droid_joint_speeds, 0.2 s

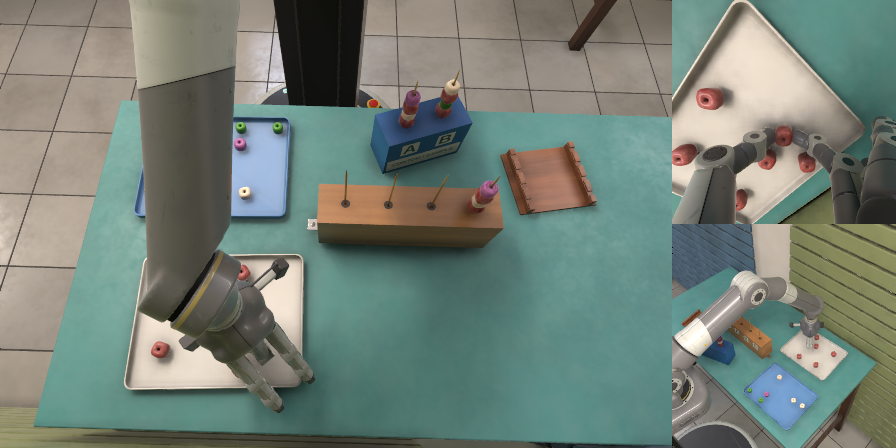R joints -4 63 -3 72 -7 50 -65, 737 38 828, 3 3 -100, 64 77 5, 19, tips 0 -22 175, 30 115 165, 0 20 177, -30 117 163. Torso joints 828. Base. Camera 797 184 1512, -36 -5 -93, -17 98 1

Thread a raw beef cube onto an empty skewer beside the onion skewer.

[-0.02, -0.27, 0.00, 0.20, 0.00, 0.07, 0.06, 0.97, 0.000, 0.000, 0.000, 0.000, -0.023, 0.015, 0.000, 0.000, 0.000, 0.000, -0.024, 0.016, 0.001, 0.000, 0.000, 0.00]
